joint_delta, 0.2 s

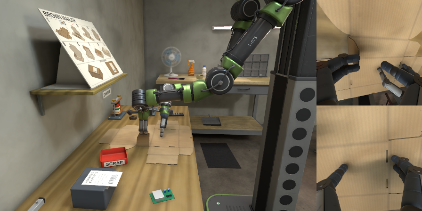R joints -11 8 76 39 -72 91, 527 -73 19, 13 -1 -99, -2 -100 1, 104, tips 0 -60 145, 12 58 147, -12 64 145. L joints -5 26 54 55 -81 85, 609 53 70, 0 -24 -97, -1 -97 24, 43, tips 0 33 129, 12 -27 129, -12 -27 129. Torso joints 737. Base. Camera 453 1033 498, 8 -96 -28, -100 -8 -1

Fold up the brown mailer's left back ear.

R498501477499514488497t500501501i500499500m500495502 L475521428514549472508t500500500i500492503m500493503 T499 B500500500
